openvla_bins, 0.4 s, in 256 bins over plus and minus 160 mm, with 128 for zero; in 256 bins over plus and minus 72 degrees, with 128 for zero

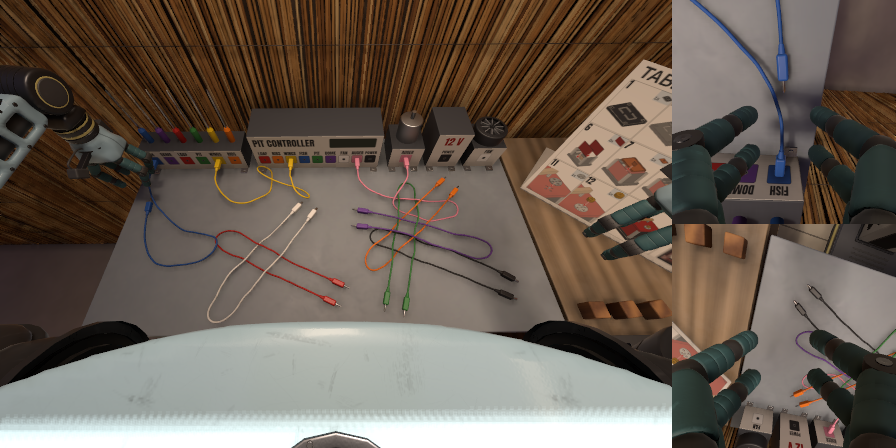R 416 18 359, -1 45 89, -95 27 -14, 40, tips 18 -28 131, 19 28 131, -19 28 131, -19 -28 131. L -479 -114 584, -1 43 90, -100 5 -4, 41, tips 19 28 131, 19 -29 131, -19 -29 131, -19 30 131. Base. Head 0 63. Camera 542, 0 -45 -89

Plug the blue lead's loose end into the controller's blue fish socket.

128 128 128 128 128 128 90 128 128 128 128 128 128 128 128 128 128 128 128 133 171 120 127 125 123 91 128 128 128 128 128 128 128 129 128 128 127 128 128 128 128 128 128
